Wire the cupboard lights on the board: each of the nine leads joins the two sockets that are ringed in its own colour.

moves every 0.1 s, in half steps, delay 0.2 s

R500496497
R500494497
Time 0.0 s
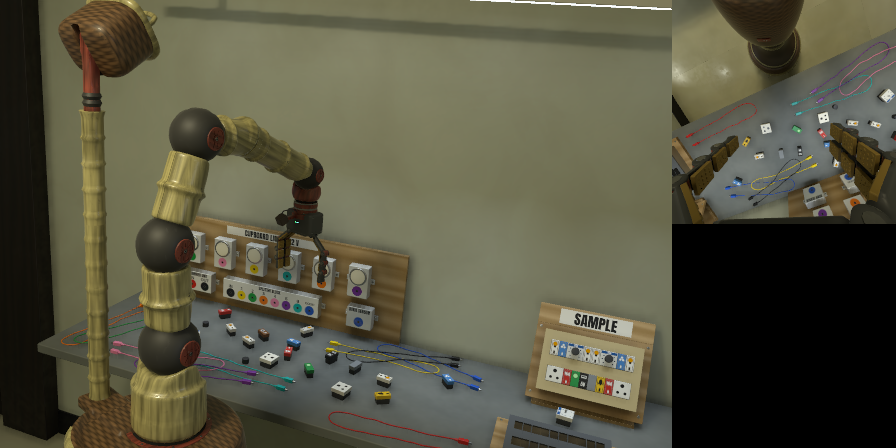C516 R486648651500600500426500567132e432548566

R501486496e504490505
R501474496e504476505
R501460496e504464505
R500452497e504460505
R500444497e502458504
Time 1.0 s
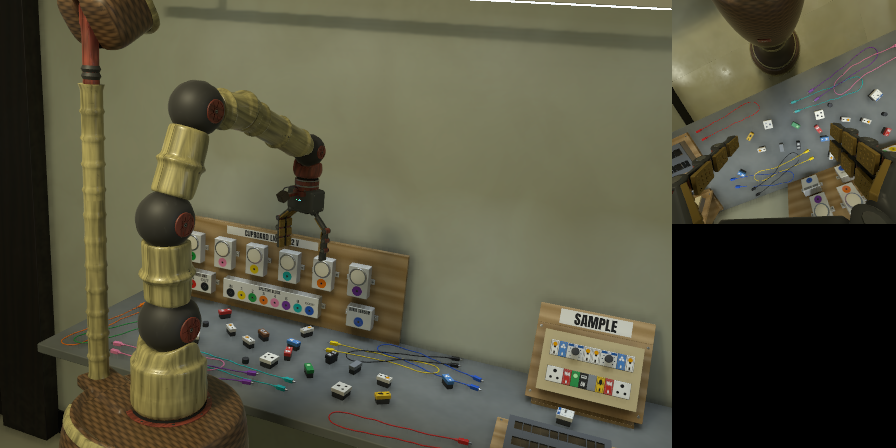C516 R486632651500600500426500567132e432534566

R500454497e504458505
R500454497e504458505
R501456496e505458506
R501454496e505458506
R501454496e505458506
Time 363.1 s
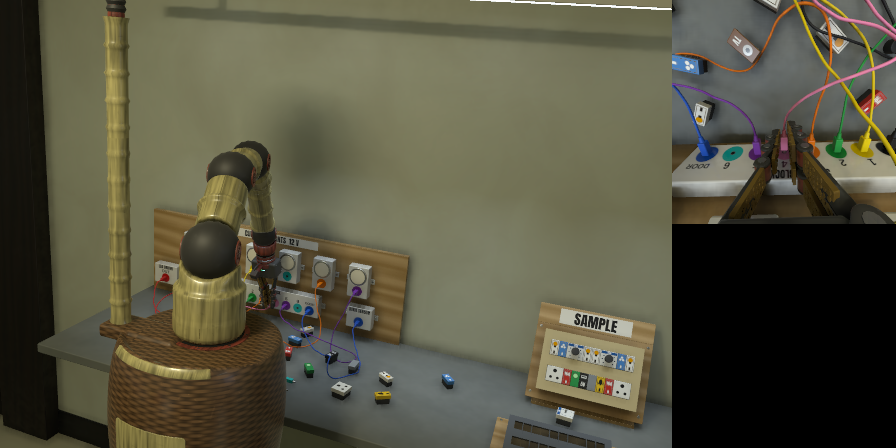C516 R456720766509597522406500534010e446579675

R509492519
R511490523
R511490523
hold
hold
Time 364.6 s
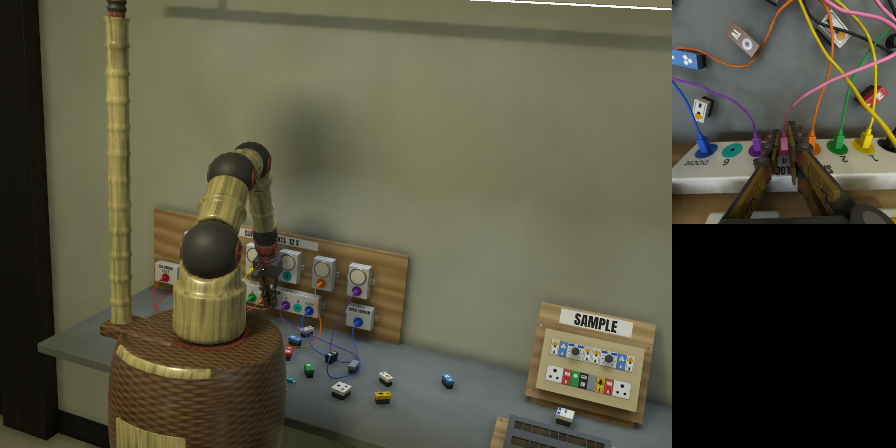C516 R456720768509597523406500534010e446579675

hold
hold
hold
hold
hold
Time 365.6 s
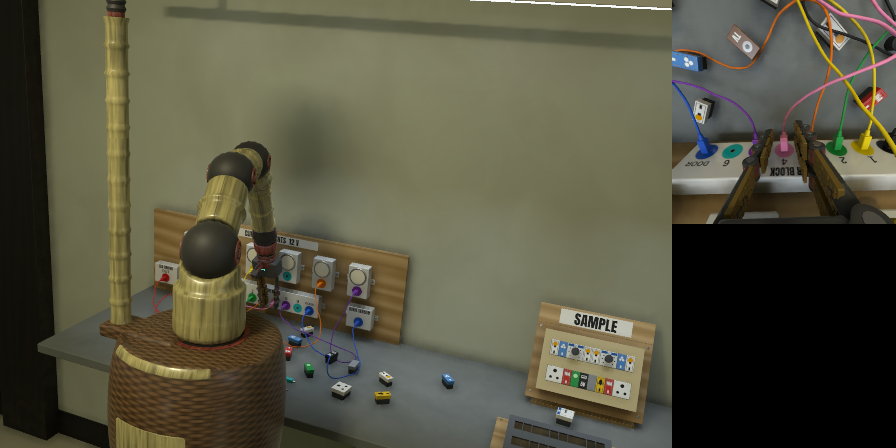C516 R456719767509597523406500534032e446579675

R497452488
R494420478
R491398469500504500500
R490394456500512500500
R492406440499524502500
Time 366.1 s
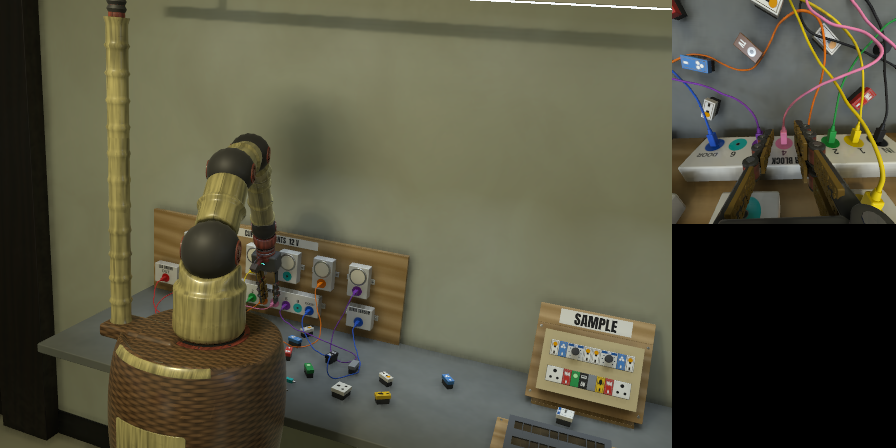C516 R455711765509597523406500534032e445571672

R498436417499536502500
R505462397497546500500
R510490384497554500500
R514512382497560500500
R515528383497564500500
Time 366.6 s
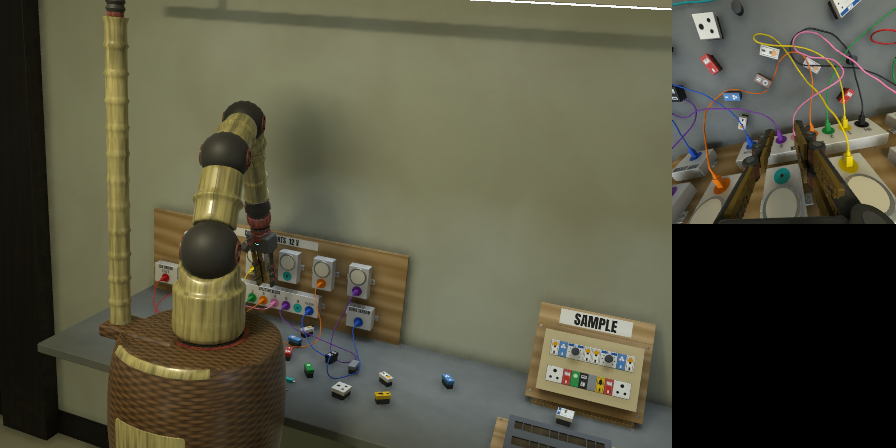C516 R454692747513597521417499556032e443549658

R518532387500568500500
R521530389500570500500
R522526388498570499500
R525522387497568500500
R526520386499566502500
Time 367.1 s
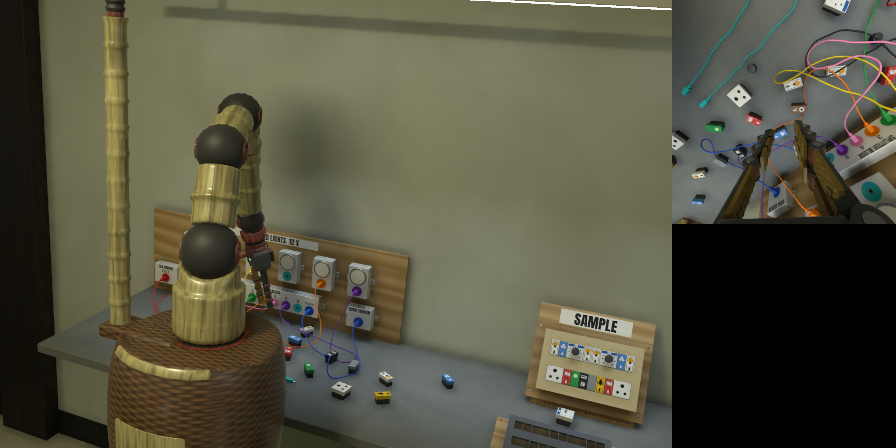C516 R458698718522597510462499593032e442545649

R529520385500562500500
R529520385498558499500
R528522387497552500500
R528524387497544500500
R526530396500532500500
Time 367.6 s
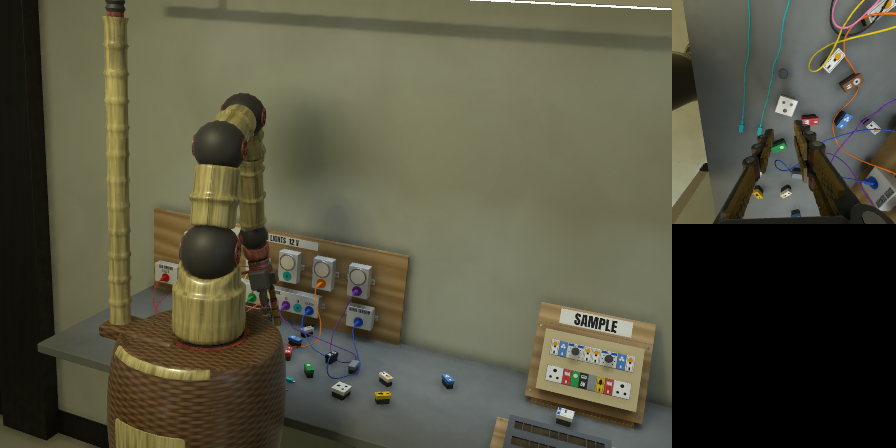C516 R465705688523597496519499598032e445545642

R522538408500516500500
R515542427
R510544453
R505534476
R503516490
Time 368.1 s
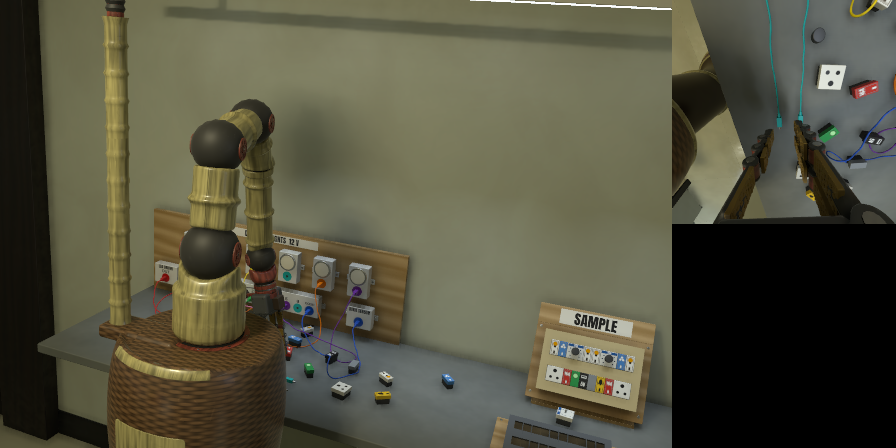C516 R471714663521597490542500591032e451548636

hold
hold
Re501498526
Re503500527
hold
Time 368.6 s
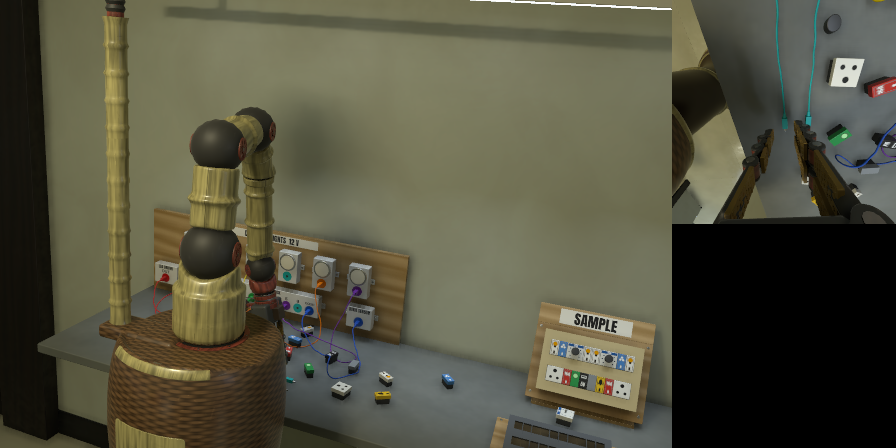C516 R472719661521597490542500591032e451552636

hold
R500498497
hold
hold
hold
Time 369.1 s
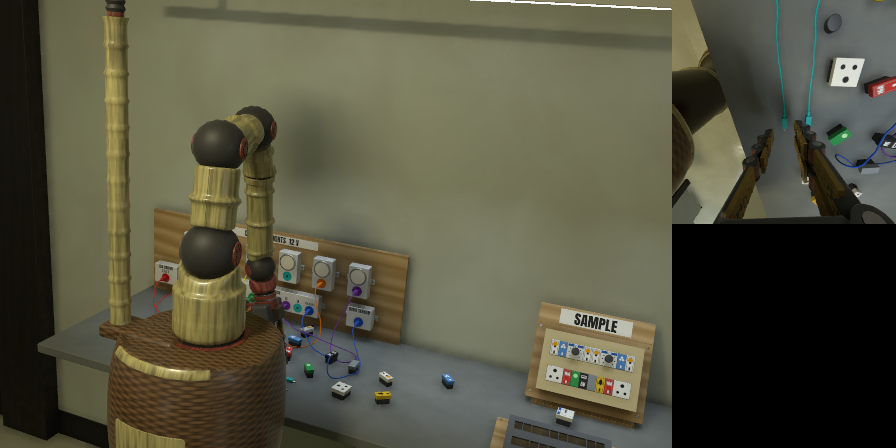C516 R472719661522597490542500591032e452552638

R501500498
hold
hold
hold
R504520495500500500490
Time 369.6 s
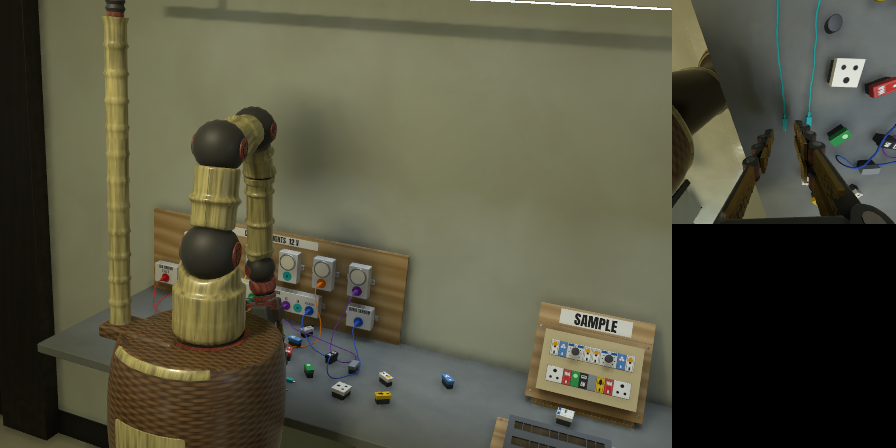C516 R472719661521597490542500591032e452552638

R505544496
R507560497
R504558501
R502548497501500498500e504550522
R501532496
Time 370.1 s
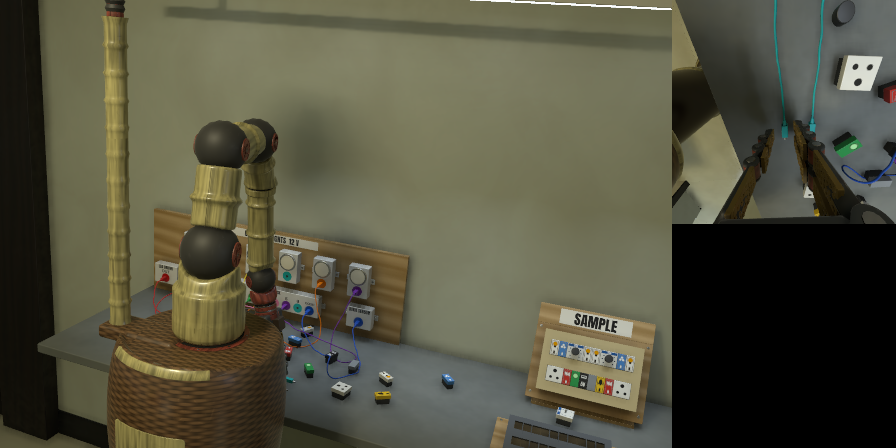C516 R473729661521597489542501591029e453560641

R500516497
hold
R501502496500500500477
hold
R500502497
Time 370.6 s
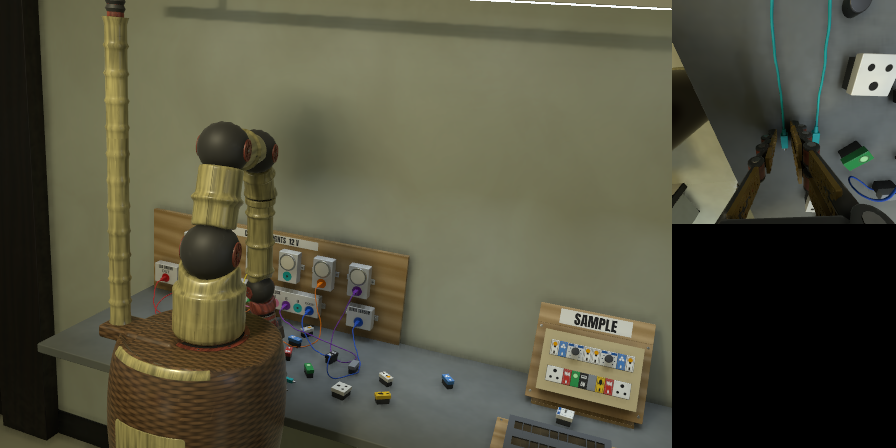C516 R473735661522597490542499591022e453567643

hold
hold
R499502494
hold
hold
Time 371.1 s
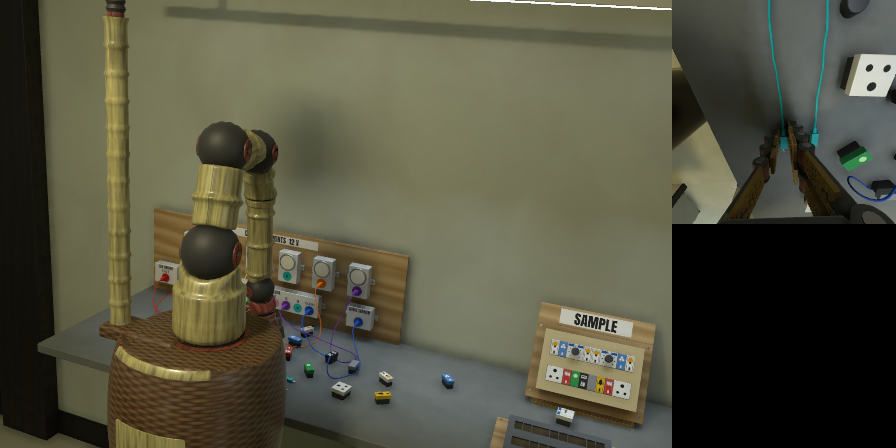C516 R473735661523597490542499591012e453567643

hold
hold
hold
hold
hold
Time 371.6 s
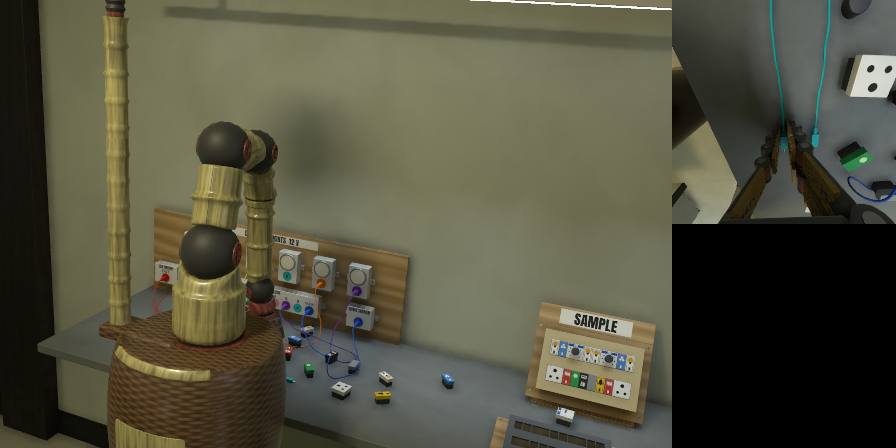C516 R473735661523597490542499591010e453567643

hold
R495472496
R487442501500502500500
R473410513
R458394514500498500500
R443388518500482500500
R434388516497462500500
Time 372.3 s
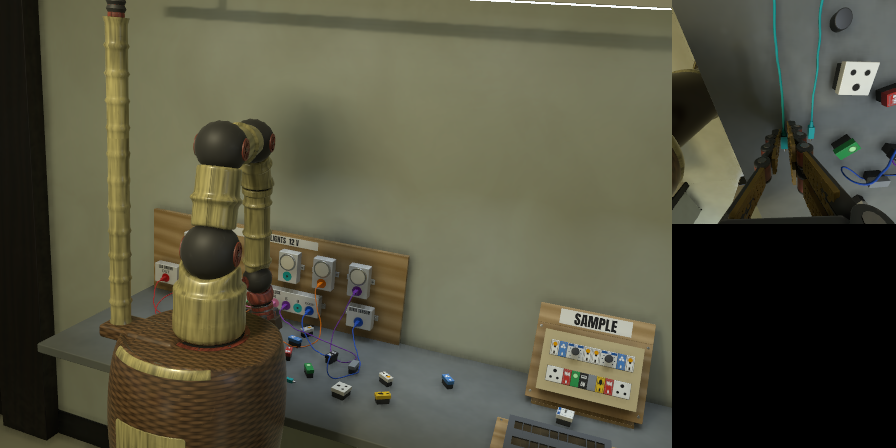C516 R470725662523597490542499591010e450558641

R429390516497440500500
R427392516496422502500
R426396518498420503500
R428396525499430502500
R435398539499454502500
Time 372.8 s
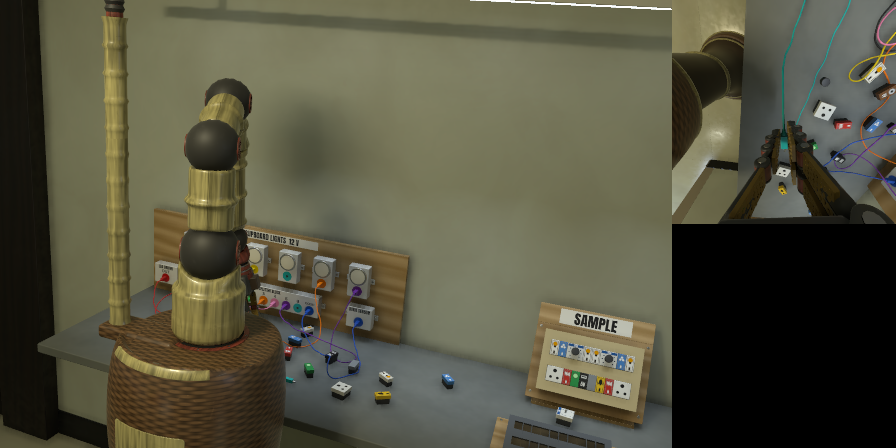C516 R452697667525597500503499600010e437534627

R442400557497478500500
R452408576497492500500
R462414591
R478424602
R492432610
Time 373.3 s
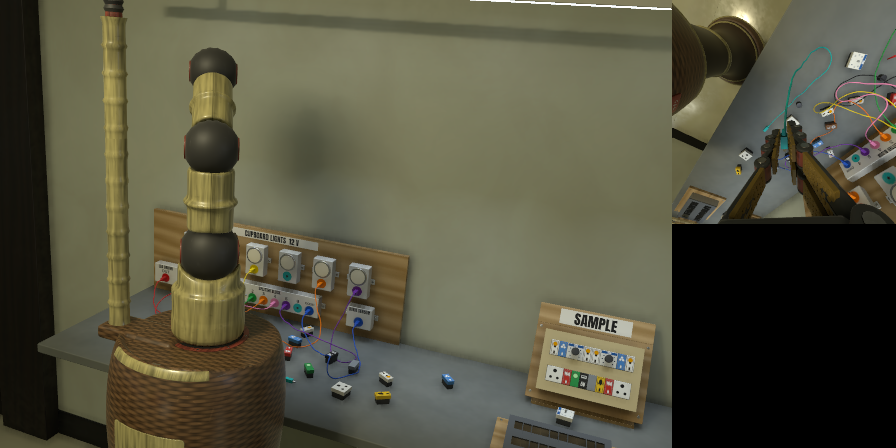C516 R436672679524597508468500595010e431519616

R506444615502500501500
R518454619
R527466620
R533474622
R535482622
